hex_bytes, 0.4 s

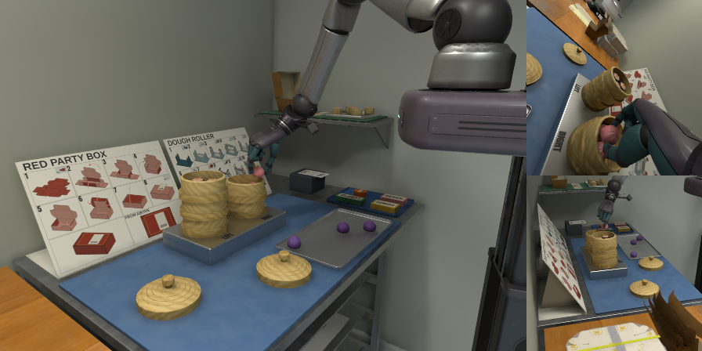R -12 269 1069, -23 96 14, -85 -13 -52, 19, tips 15 23 124, 15 70 125, 7 43 69, -10 41 61, -21 41 55. Base. Camera 471, 0 26 97, 100 -1 0

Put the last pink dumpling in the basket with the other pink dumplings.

6528A7A847CE80E74FF63800800800800800800800800800800800800800800800800800800
